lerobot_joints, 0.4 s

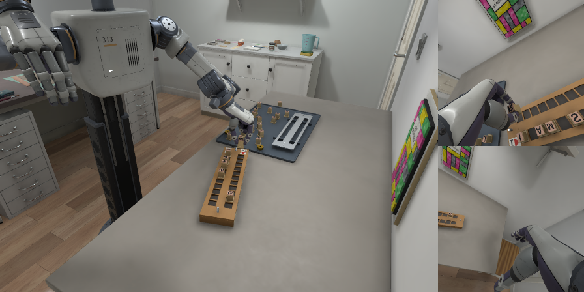R joints 99 74 -63 119 -97 93 -137, 469 -328 1261, 0 0 -100, 100 0 0, 96, tips 15 -12 123, 21 106 124, 4 106 125, -13 107 122, -28 104 102. L joints 41 28 -50 112 13 -114 82, 534 174 970, 0 0 -100, -78 -62 0, 5, tips 15 -32 124, 16 -59 126, 7 -45 62, -10 -42 56, -22 -42 51. Torso joints 771. Base. Camera 1046 -487 1434, -59 63 -50, 73 69 1
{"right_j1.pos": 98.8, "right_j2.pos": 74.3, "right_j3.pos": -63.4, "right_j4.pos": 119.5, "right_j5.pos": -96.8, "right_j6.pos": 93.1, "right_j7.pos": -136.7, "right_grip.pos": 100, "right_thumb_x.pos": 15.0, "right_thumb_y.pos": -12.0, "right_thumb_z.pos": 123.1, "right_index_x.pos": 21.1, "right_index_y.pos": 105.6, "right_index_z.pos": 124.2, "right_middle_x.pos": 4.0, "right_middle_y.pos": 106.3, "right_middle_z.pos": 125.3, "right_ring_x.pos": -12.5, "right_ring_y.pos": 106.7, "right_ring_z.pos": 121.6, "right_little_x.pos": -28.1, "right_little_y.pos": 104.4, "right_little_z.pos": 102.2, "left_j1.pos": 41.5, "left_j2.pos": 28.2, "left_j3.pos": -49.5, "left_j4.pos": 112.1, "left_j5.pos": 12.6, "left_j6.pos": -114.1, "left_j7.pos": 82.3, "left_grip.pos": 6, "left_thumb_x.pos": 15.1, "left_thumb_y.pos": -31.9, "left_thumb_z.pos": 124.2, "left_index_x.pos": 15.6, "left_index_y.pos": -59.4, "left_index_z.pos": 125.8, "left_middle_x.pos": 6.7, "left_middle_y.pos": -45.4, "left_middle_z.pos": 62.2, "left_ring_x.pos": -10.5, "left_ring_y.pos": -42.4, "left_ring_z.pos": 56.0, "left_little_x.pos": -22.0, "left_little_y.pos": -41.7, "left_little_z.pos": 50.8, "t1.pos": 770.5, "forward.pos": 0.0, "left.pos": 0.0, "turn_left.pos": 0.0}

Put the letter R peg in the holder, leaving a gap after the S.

{"right_j1.pos": 98.7, "right_j2.pos": 74.4, "right_j3.pos": -63.4, "right_j4.pos": 119.6, "right_j5.pos": -96.8, "right_j6.pos": 92.9, "right_j7.pos": -136.7, "right_grip.pos": 100, "right_thumb_x.pos": 14.9, "right_thumb_y.pos": -12.0, "right_thumb_z.pos": 123.1, "right_index_x.pos": 21.1, "right_index_y.pos": 105.6, "right_index_z.pos": 124.2, "right_middle_x.pos": 3.9, "right_middle_y.pos": 106.3, "right_middle_z.pos": 125.3, "right_ring_x.pos": -12.6, "right_ring_y.pos": 106.7, "right_ring_z.pos": 121.6, "right_little_x.pos": -28.1, "right_little_y.pos": 104.4, "right_little_z.pos": 102.2, "left_j1.pos": 47.9, "left_j2.pos": 12.0, "left_j3.pos": -56.4, "left_j4.pos": 97.4, "left_j5.pos": 8.6, "left_j6.pos": -112.9, "left_j7.pos": 83.4, "left_grip.pos": 0, "left_thumb_x.pos": 18.1, "left_thumb_y.pos": -49.9, "left_thumb_z.pos": 118.2, "left_index_x.pos": 18.5, "left_index_y.pos": -41.7, "left_index_z.pos": 119.6, "left_middle_x.pos": 6.7, "left_middle_y.pos": -45.4, "left_middle_z.pos": 62.2, "left_ring_x.pos": -10.7, "left_ring_y.pos": -42.6, "left_ring_z.pos": 55.8, "left_little_x.pos": -21.6, "left_little_y.pos": -41.7, "left_little_z.pos": 50.7, "t1.pos": 771.3, "forward.pos": 0.0, "left.pos": -0.1, "turn_left.pos": 0.0}
